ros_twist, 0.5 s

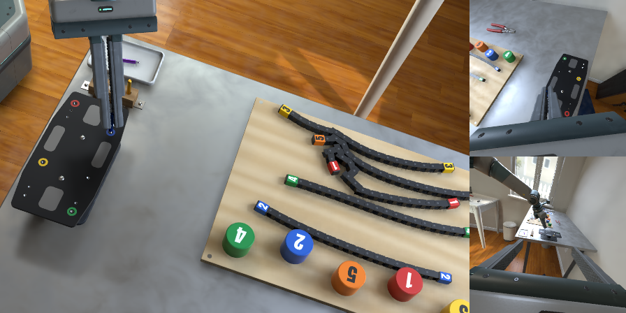R 596 -64 243, 65 70 -30, 75 -65 12, 128. L 903 297 85, 57 -3 -82, -6 -100 -1, 5. Camera 1411 152 839, -45 32 -83, 31 93 19

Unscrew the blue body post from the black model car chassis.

right_twist: {linear: {x: 0.000, y: 0.000, z: 0.000}, angular: {x: 0.00, y: 0.00, z: 0.00}}
right_gripper: {position: 0.128}
left_twist: {linear: {x: 0.000, y: -0.001, z: 0.002}, angular: {x: 0.00, y: 0.00, z: 0.75}}
left_gripper: {position: 0.000}
